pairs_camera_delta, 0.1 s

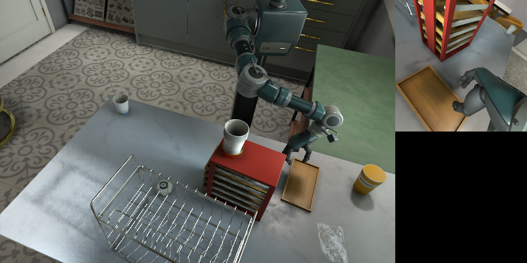R 406 120 1103, 10 84 54, -99 2 15, 42, tips 15 19 124, 23 75 125, 6 75 125, -10 40 66, -22 39 59. Base. Camera 947, 5 -69 -73

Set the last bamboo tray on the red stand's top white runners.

position x=-6 y=+12 z=+7 rotation rx=+1.0 ry=+6.7 rz=+2.8 thumb thumb_x=+0 thumb_y=+0 thumb_z=+0 index index_x=+0 index_y=+0 index_z=+0 middle middle_x=+0 middle_y=+0 middle_z=+0 little little_x=+0 little_y=-1 little_z=-1 | base forward=+0 left=+0 turn_left=+0.0
